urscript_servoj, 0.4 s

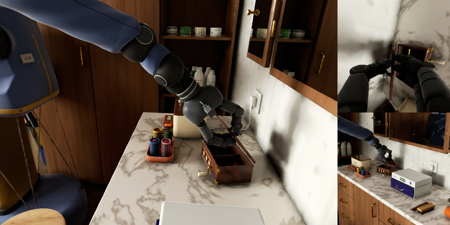R joints -52 134 28 85 -18 6 -57, 1033 -495 965, 69 14 -71, -69 -15 -71, 4, tips 0 -15 173, 15 12 175, -15 12 175. Torso joints 555. Camera 890 -1084 1263, -6 93 -37, 100 7 2
servoj([-0.9082, 2.3312, 0.4888, 1.4892, -0.3085, 0.1092, -0.9931])
rq_move(248)
set_thumb([0.000, -0.015, 0.173])
set_index([0.015, 0.012, 0.175])
set_middle([-0.015, 0.012, 0.175])
set_torso([0.555])

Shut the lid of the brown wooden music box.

servoj([-0.9020, 2.3049, 0.4725, 1.5306, -0.2967, 0.0809, -1.0051])
rq_move(234)
set_thumb([0.000, -0.018, 0.175])
set_index([0.015, 0.019, 0.177])
set_middle([-0.015, 0.018, 0.177])
